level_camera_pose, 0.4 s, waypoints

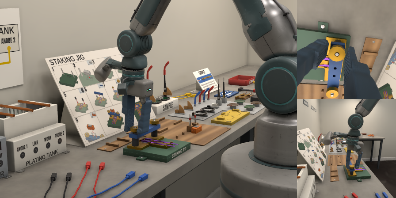R -55 378 1392, -6 100 6, -78 -9 62, 35. Base. Camera 454, 0 21 98, 100 1 0
R486595598494600506422491562035 B500500500

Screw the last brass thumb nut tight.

R486595594491600497405491471035
